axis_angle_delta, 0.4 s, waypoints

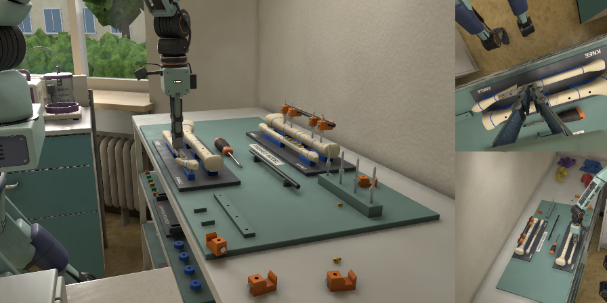R 409 73 80, 1 0 -100, 10 100 0, 8. Base. Camera 190 -914 357, 32 90 -29, 94 -34 0

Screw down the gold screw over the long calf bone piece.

position: -0.1 0.0 -0.1; rotation: 0.00 0.00 -1.00 49.3; gripper: 0.8
base: 0.0 0.0 0.0
